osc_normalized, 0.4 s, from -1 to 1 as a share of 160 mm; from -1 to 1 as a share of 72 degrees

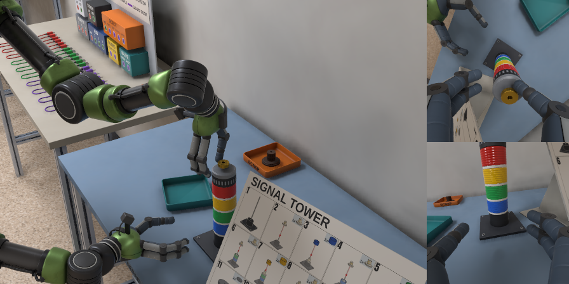R 548 -132 76, 93 35 -8, 35 -94 1, 85, tips 0 -52 145, 12 50 147, -12 50 147. L 638 -94 242, 0 0 -100, 55 83 0, 46, tips 0 32 145, 12 -31 147, -12 -31 146. Base. Camera 653 -1173 923, -1 87 -50, 100 -1 -3

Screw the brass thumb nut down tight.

[-0.001, 0.005, 0.001, 0.000, 0.000, 0.000, -0.34, 0.000, 0.000, 0.000, 0.000, 0.000, 0.000, 0.000, 0.000, 0.000, 0.055, 0.048, -0.001, -0.003, 0.000, -0.482, 0.27, 0.000, 0.000, 0.000, 0.000, 0.000, 0.000, 0.000, 0.000, 0.000, 0.000, 0.001, 0.001]
